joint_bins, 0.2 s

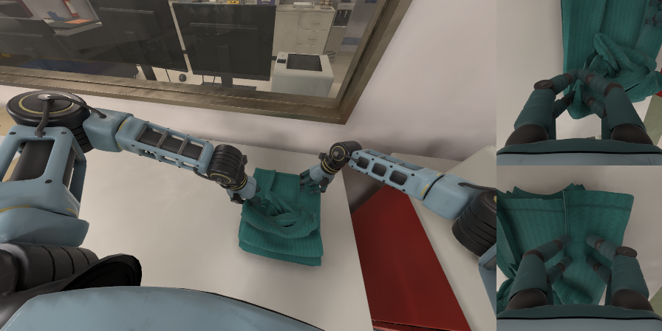R joints 79 30 -102 71 -80 62 -57, 545 -118 83, -2 26 -97, 6 -96 -26, 20, tips 19 -18 132, 19 17 131, -19 18 131, -19 -18 131. L joints 100 46 -114 130 -109 61 4, 389 88 172, 22 -19 -96, 6 -98 21, 0, tips 19 3 131, 19 -5 132, -19 -9 130, -19 7 130. Torso joints 713. Base. Head 15 50. Camera 129 20 659, 62 17 -77, 26 -97 0

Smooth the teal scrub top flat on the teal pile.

128 128 128 127 128 128 128 47 128 128 128 128 128 127 128 128 128 128 128 128 128 128 128 128 128 128 128 0 128 128 128 128 128 128 128 128 128 128 128 128 128 128 128 128 128 128
